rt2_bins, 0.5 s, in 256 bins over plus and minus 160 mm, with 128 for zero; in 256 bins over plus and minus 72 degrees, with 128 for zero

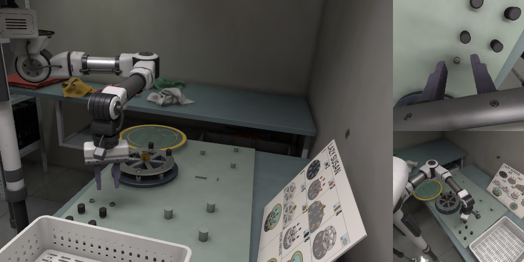R 315 -425 107, 0 0 -100, -95 30 0, 36. Base. Camera 39 -1178 579, 56 74 -36, 81 -58 7

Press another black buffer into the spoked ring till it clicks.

0 114 121 105 128 128 133 173 128 128 128
